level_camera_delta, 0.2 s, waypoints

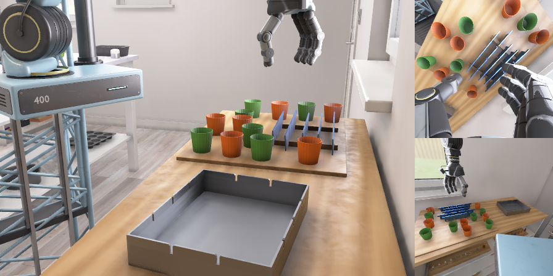R 216 120 1132, 3 100 1, 94 -3 35, 83, tips 0 -60 176, 30 46 178, 0 46 178, -30 46 178. Camera 356, 0 29 96, 100 0 0

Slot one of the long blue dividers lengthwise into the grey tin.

R502511503500510499479t500511500i500488500m500488500r500488500
